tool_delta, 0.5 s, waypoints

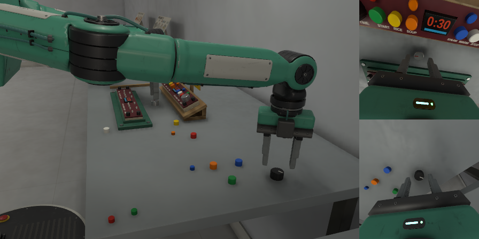R 226 335 586, 0 100 0, 97 0 -26, 48. L -96 334 1098, 0 100 0, 28 0 -96, 48. Base. Camera 1179, 0 37 93, 100 0 0

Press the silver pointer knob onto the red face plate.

R500500499 L500500518501500500496 B500500500
